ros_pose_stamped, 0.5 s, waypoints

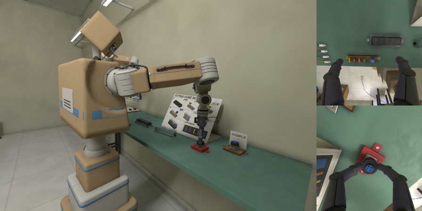R 429 -378 845, 0 0 -100, -92 -40 0, 34, tips 0 -25 146, 0 25 146. L 454 280 1027, 0 0 -100, 0 -100 0, 126, tips 0 75 146, 0 -74 147. Base. Camera -265 -746 1168, 69 71 -17, 72 -69 2
right_pose: {position: {x: 0.4291, y: -0.3784, z: 0.8448}, orientation: {x: -0.837, y: 0.547, z: -0.001, w: 0.000}}
right_gripper: {position: 0.0338}
right_thumb: {thumb_x: 0.0000, thumb_y: -0.0251, thumb_z: 0.1455}
right_index: {index_x: 0.0000, index_y: 0.0254, index_z: 0.1459}
left_pose: {position: {x: 0.4541, y: 0.2798, z: 1.0268}, orientation: {x: -1.000, y: 0.000, z: 0.001, w: 0.001}}
left_gripper: {position: 0.1261}
left_thumb: {thumb_x: 0.0000, thumb_y: 0.0746, thumb_z: 0.1460}
left_index: {index_x: 0.0000, index_y: -0.0740, index_z: 0.1466}
base: {forward: 0.0000, left: 0.0000, turn_left: 0.000}

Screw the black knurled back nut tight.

right_pose: {position: {x: 0.4286, y: -0.3783, z: 0.8438}, orientation: {x: -0.382, y: 0.924, z: -0.001, w: 0.000}}
right_gripper: {position: 0.0189}
right_thumb: {thumb_x: 0.0000, thumb_y: -0.0129, thumb_z: 0.1419}
right_index: {index_x: 0.0000, index_y: 0.0074, index_z: 0.1402}
left_pose: {position: {x: 0.4540, y: 0.2795, z: 1.0269}, orientation: {x: -1.000, y: 0.000, z: 0.001, w: 0.001}}
base: {forward: 0.0000, left: 0.0002, turn_left: 0.000}
